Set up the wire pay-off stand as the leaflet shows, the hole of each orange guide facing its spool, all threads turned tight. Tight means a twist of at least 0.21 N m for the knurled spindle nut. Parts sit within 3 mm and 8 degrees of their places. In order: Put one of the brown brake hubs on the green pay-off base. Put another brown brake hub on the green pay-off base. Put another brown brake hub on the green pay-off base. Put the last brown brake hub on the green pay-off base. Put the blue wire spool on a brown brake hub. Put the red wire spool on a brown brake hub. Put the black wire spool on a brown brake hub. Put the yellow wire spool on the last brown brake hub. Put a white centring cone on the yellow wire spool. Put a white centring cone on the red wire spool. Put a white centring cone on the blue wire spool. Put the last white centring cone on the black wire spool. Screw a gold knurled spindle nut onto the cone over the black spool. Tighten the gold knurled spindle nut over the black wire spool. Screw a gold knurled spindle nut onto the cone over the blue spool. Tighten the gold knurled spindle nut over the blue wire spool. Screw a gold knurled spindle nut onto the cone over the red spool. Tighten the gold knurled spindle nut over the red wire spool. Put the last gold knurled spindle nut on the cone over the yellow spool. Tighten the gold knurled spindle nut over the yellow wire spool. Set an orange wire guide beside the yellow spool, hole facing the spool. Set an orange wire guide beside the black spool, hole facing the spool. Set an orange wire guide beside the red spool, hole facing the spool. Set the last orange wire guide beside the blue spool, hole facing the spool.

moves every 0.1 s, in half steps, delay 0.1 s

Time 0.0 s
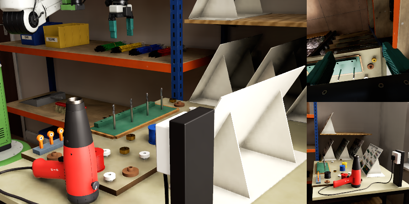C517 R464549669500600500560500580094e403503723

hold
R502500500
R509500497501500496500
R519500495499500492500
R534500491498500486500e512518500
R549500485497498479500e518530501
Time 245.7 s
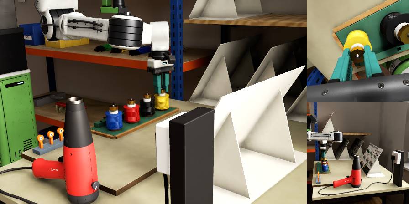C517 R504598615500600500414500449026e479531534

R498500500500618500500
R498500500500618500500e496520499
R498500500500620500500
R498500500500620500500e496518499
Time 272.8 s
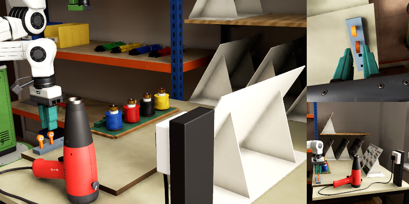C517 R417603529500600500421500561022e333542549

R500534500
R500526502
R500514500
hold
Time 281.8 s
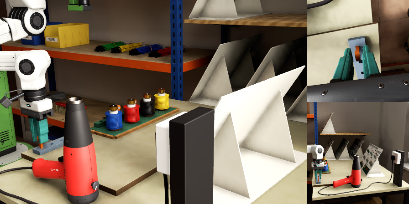C517 R411609521500600500421500561022e331547552

hold
R500500500500500500478
hold
hold
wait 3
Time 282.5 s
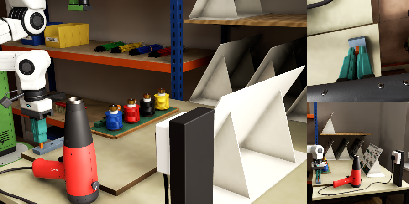C517 R411609521500600500421500561008e331547552

R500488500
R500472500
R502456502
R505446507
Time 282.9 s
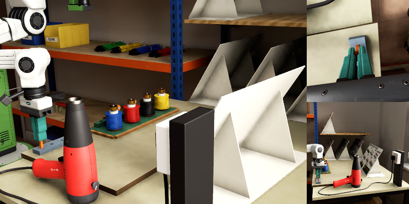C517 R411607521500600500421500561008e331546552

R515452520e505468491
R530472541
R547490562
R557498575
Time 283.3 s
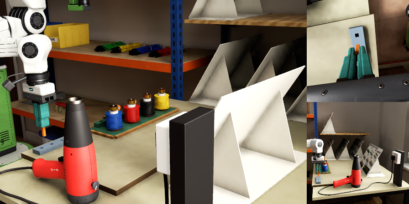C517 R415598526500600500421500561008e332540550

R562498582
R562500584
R564500585e560506477
R564500585e570502476
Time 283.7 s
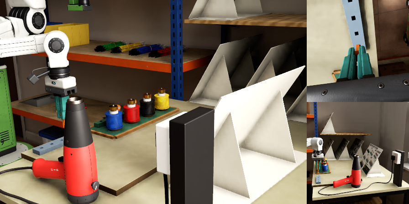C517 R427597542500600500421500561008e341543546

R564500585
R564500585
R559500580
R552502569
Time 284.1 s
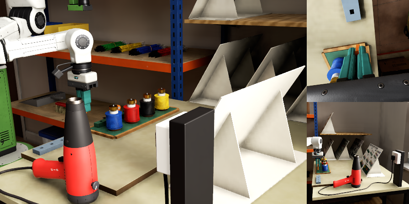C517 R441598560500600500421500561008e357544541

R539510552
R523522532
R510522514
hold
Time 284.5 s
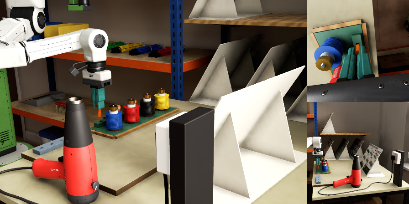C517 R450600571500600500421500561008e370547540

hold
hold
R500508498
R500514498
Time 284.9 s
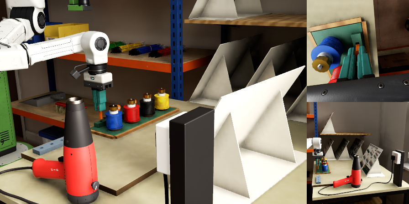C517 R450602572500600500421500561008e370548540

R500518498
R498518500
R498520500
R500520500
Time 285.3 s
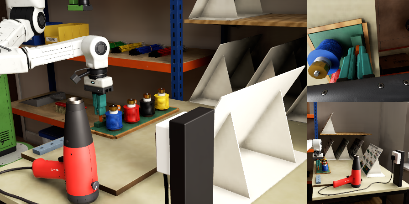C517 R450606572500600500421500561008e370550540

R500514500
hold
hold
R500502500500500500518
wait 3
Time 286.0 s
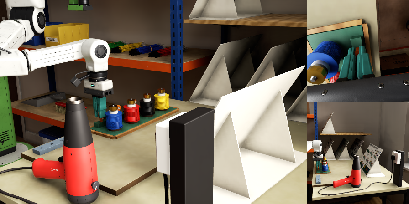C517 R450608572500600501421500561008e369552541

hold
hold
hold
hold
R500490500
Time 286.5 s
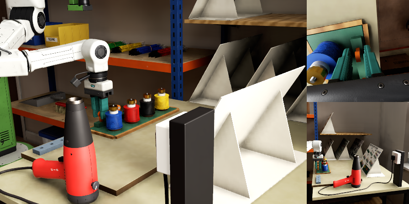C517 R450608571500600500421500561026e369552541

R500478500
R500460500
R500444500e507462491
R500434500e508452489
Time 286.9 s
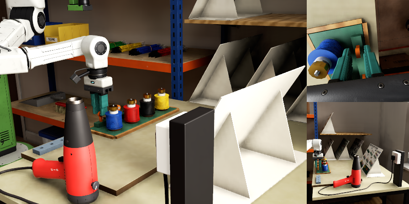C517 R450604572500600500421500561026e370550540

R500432500
R500440500
R500454500
R500474502
